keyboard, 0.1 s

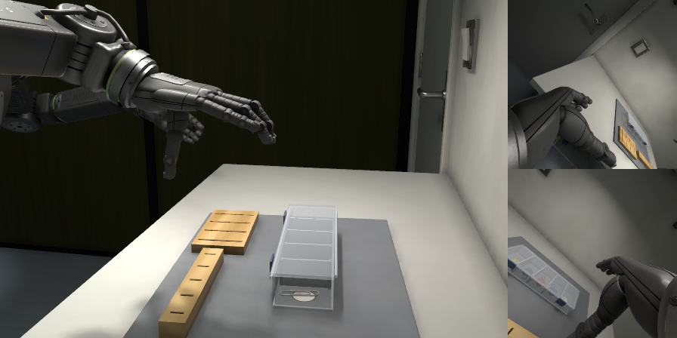R -40 135 570, 36 93 -8, 92 -37 -15, 81, tips 13 -24 95, 17 102 98, 3 103 97, -11 103 94, -24 99 77. L -163 174 1092, 27 8 -96, -87 -41 -28, 81, tips 13 10 103, 18 -89 104, 3 -89 105, -11 -90 102, -24 -88 86. Base. Camera 302, 0 25 97, 100 1 0

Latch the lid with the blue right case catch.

R> a1 r1
